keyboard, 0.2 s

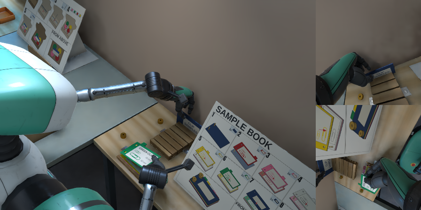R 27 938 755, -18 24 95, 28 94 -19, 0, tips 15 39 124, 21 52 126, 4 51 125, -13 49 122, -28 49 110. L 137 914 952, 21 98 -4, -68 11 -73, 7, tips 15 -31 124, 16 -62 126, 7 -43 74, -10 -40 66, -21 -39 60. Base. Camera 1000, 3 68 74, 100 -4 0

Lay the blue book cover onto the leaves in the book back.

R> f4 L> f4 x1 thumb 0 -1 1 index 0 2 0
